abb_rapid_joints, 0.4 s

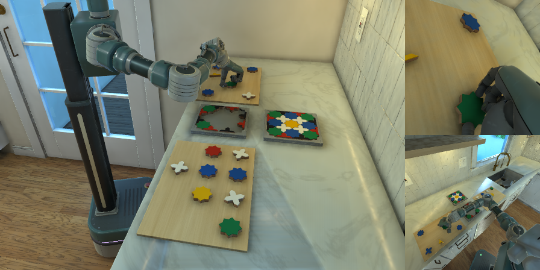R joints 79 42 -84 108 54 -65 48, 564 -40 11, 1 0 -100, 92 40 1, 26, tips 16 19 106, 16 75 107, 6 44 72, -10 41 64, -21 39 58. Torso joints 667. Base. Camera 246 -1253 610, 12 81 -57, 99 -16 -1
MoveAbsJ [78.8,41.9,-84.0,108.5,54.1,-64.6,48.2], vmax, fine, tool0;
g_MoveTo 25.6;
Set_thumb [16.0,18.5,106.5];
Set_index [16.3,74.6,107.3];
Set_middle [6.2,43.6,71.8];
Set_ring [-9.6,40.6,63.9];
Set_little [-21.0,39.2,57.9];
Set_torso [667.4];
Set_base [0.0,0.0,0.0];

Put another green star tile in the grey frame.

MoveAbsJ [79.1,41.9,-83.8,108.6,54.6,-64.9,48.1], vmax, fine, tool0;
g_MoveTo 10.8;
Set_thumb [16.3,24.7,104.9];
Set_index [16.6,68.8,105.1];
Set_middle [6.3,43.6,67.4];
Set_ring [-9.6,40.5,59.3];
Set_little [-20.8,39.2,54.4];
Set_base [-0.2,0.0,0.0];
